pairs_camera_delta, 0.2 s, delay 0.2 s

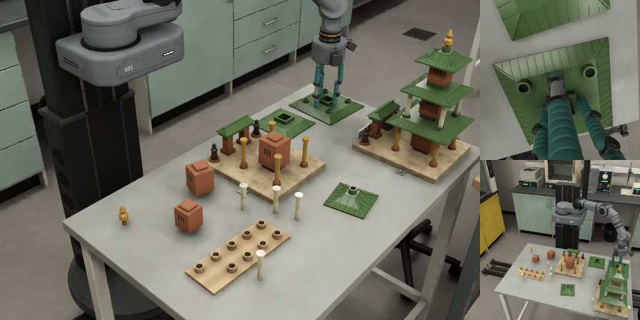R 262 -190 1736, 0 82 57, -96 -16 23, 52. Camera 856, 0 -82 -57

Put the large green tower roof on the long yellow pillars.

position x=-2 y=-8 z=-11 rotation rx=+0.0 ry=+0.0 rz=+0.0 grip=-6
